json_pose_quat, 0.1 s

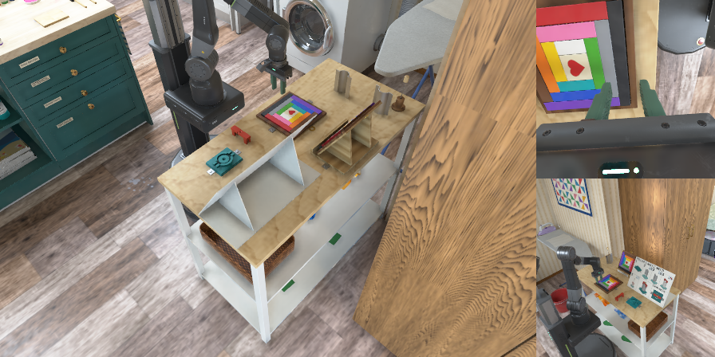R 388 122 929, 0 1 -100, -100 1 0, 38. Base. Camera 1271 -834 1949, -45 44 -78, 73 68 -4
{"arm": {"position": [0.388, 0.122, 0.929], "rotation": [0.003, -0.702, 0.712, 0.002], "gripper": 0.038}, "base": [0.000, 0.000, 0.000]}

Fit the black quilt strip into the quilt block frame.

{"arm": {"position": [0.371, 0.117, 0.969], "rotation": [0.001, -0.702, 0.712, 0.001]}}
